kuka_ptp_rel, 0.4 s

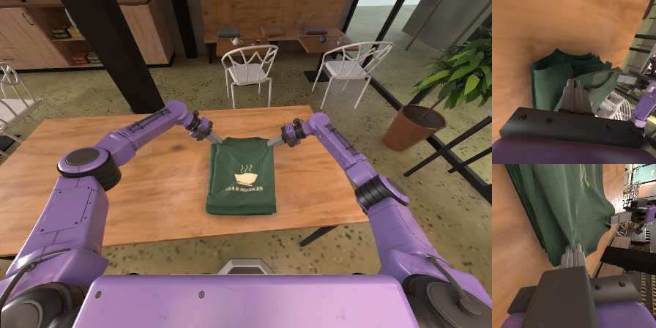R joints 60 28 123 52 -41 -88 -146, 638 -116 111, 1 82 -57, 1 57 82, 4. L joints 84 29 80 51 -23 -76 -150, 651 126 118, 1 -66 -75, 1 -75 66, 4. Torso joints 766. Base. Head 0 54. Camera 123 0 672, 58 0 -81, 0 -100 0

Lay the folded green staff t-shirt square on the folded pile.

R: PTP_REL {A1 1.25, A2 -2.56, A3 -0.35, A4 -4.35, A5 0.38, A6 -1.89, A7 -1.86}
R: GRIP(6.3)
L: PTP_REL {A1 -2.11, A2 1.10, A3 1.63, A4 -1.16, A5 2.39, A6 -0.65, A7 -3.09}
L: GRIP(6.0)
